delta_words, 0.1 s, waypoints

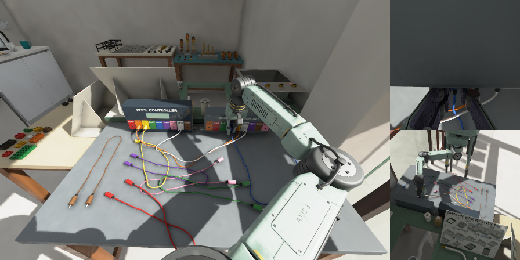R 180 467 578, 0 99 16, 100 0 -1, 13. Base. Camera 516, 0 63 78, 100 0 0

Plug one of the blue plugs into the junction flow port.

R up 1 away 8 tipaway 1 close 13 B500500500
